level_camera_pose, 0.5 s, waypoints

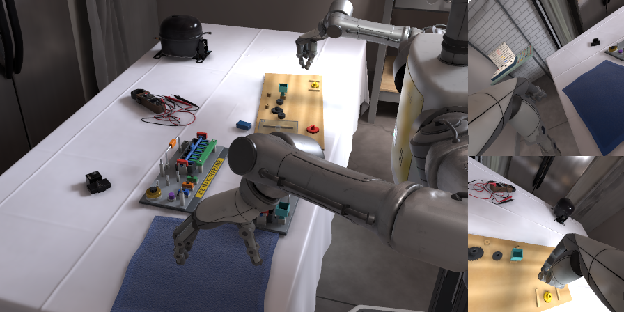R 249 751 1757, 0 100 0, -76 0 65, 0, tips 17 44 134, 17 59 136, 7 47 80, -11 43 71. L -27 618 661, 0 100 0, 99 0 -15, 104, tips 9 10 133, 25 -112 135, 6 -113 135, -11 -113 131. Base. Camera 875, 0 54 84, 100 1 0
R562688689500600500424500565000t500500500i500500500m500500500r500500500 L493655415500600500599500485104t500500500i500500500m500500500r500500500 B500500500

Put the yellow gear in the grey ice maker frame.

R571689700501600500411501546009t498489500i499509500m500501500
